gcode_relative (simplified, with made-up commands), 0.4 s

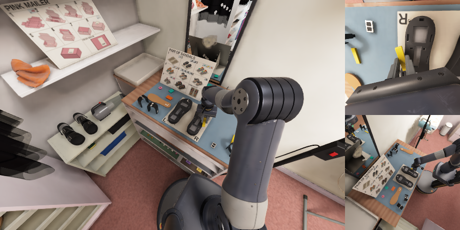R 454 263 89, -3 -12 -99, -31 94 -11, 17. Base. Camera 1 197 707, 48 34 -81, 58 -82 0

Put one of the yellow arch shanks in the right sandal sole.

G91 G1 X2.9 Y36.4 Z-13.5 A-2.9 B-1.8 C-14.8 S0.0
